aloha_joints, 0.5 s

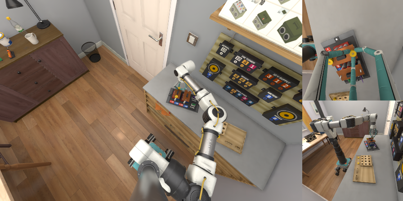R joints 90 -9 -95 60 90 -85 101, 628 182 90, 0 0 -100, 85 -53 0, 17, tips 0 -14 199, 16 4 199, -11 9 198. Torso joints 363. Base. Camera 50 35 1045, 31 26 -92, 63 -77 0
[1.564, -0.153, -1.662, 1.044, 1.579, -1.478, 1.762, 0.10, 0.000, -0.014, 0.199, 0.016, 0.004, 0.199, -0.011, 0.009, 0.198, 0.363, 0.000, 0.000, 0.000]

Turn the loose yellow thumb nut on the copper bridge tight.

[1.574, -0.162, -1.679, 1.032, 1.594, -1.471, 2.057, 0.01, 0.000, 0.004, 0.192, -0.015, 0.000, 0.188, 0.002, -0.014, 0.189, 0.363, 0.000, 0.000, 0.000]
